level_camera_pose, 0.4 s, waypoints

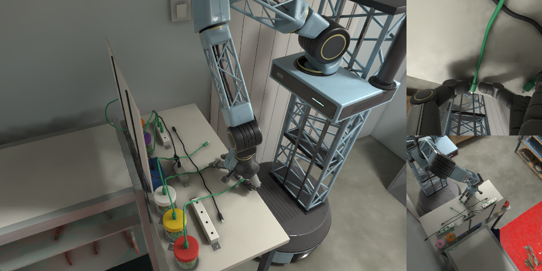R 154 820 663, 9 98 19, -70 -7 71, 15, tips 0 -20 158, 30 125 157, 0 18 160, -30 119 162. Camera 1678, 1 67 74, 100 -1 0
R539705416509598519430493571015t500500500i500500500m500500500r500500500

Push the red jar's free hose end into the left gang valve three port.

R539705416509598519430493571000t500506500m500492500r500506494
